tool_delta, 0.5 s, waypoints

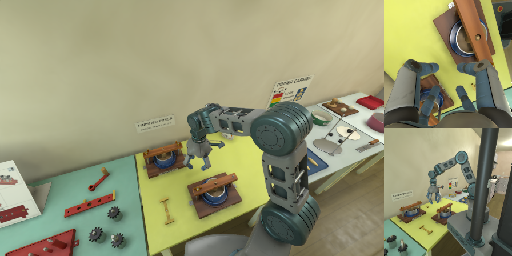R 29 628 444, 0 100 -1, -80 0 -60, 63, tips 0 -41 158, 41 0 158, 0 41 158, -41 0 158. Base. Camera 1521, 0 68 74, 100 0 0

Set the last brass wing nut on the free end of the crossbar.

R359387549500499517501t500499500i501500500m500499500r500500500 B500500500
